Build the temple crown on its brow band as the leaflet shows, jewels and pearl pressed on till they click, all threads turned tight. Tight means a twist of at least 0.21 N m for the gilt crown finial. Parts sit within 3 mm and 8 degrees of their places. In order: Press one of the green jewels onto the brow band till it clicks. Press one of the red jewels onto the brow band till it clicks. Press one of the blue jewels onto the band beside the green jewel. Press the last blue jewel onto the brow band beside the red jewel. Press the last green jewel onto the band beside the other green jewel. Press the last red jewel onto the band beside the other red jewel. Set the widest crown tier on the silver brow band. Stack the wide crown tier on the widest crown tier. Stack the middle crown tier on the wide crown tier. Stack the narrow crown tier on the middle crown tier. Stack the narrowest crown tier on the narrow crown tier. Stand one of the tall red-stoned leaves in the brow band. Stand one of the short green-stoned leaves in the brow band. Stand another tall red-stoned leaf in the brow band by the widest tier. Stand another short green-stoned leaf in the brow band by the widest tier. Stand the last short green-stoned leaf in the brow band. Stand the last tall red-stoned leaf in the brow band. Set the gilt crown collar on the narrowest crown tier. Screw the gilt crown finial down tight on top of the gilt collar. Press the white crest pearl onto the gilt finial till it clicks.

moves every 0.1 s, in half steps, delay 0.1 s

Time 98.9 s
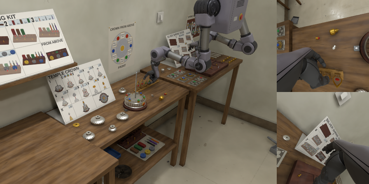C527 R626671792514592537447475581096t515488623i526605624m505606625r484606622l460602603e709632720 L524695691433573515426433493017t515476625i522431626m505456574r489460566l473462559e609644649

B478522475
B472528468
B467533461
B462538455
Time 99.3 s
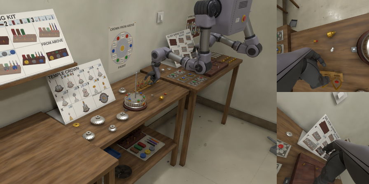C527 R635671781517592536453475585096t515488623i526605624m505606625r484606622l460602603e712632703 L526695687434573520426433499017t515476625i522431626m505456574r489460566l473462559e607644640

B458543451
B455547447
B453550443
B452550442
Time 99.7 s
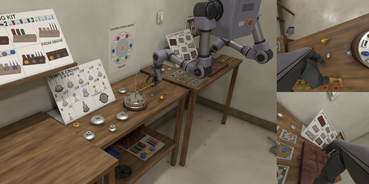C527 R650671756522592533466475591096t515488623i526605624m505606625r484606622l460602603e715632669 L529695679438573529426433509017t515476625i522431626m505456574r489460566l473462559e602644621

B451552440
B451552441
B452551442
B453549443
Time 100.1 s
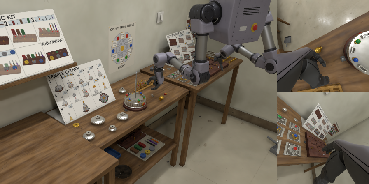C527 R662671723527592529482476595096t515488623i526605624m505606625r484606622l460602603e712632626 L530695668443573539429433522017t515476625i522431626m505456574r489460566l473462559e592644598

B456546447
B459543451
B462540454
B467533461
